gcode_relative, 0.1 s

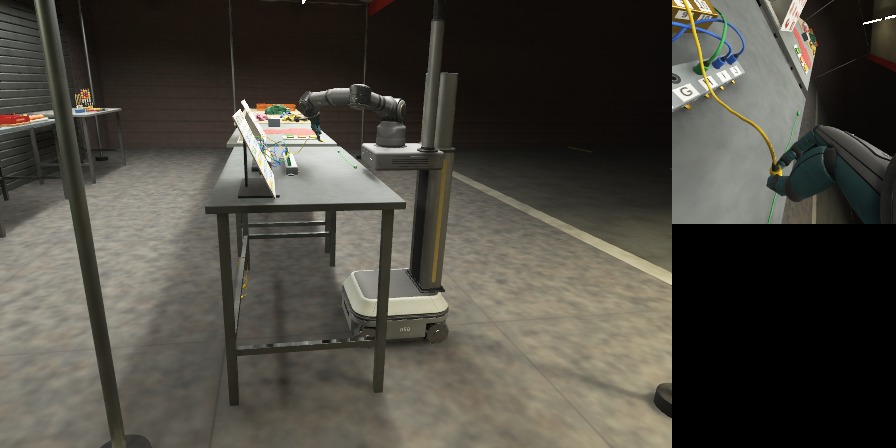R 367 -174 951, -31 5 -95, -20 -98 1, 2, tips 13 28 104, 14 49 106, 5 38 53. Base. Camera 620 1943 1203, -15 -94 -31, -99 15 2

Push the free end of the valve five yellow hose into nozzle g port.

G91 G1 X13.5 Y-4.3 Z5.1 A-1.3 B-5.1 C-0.1 S0.0
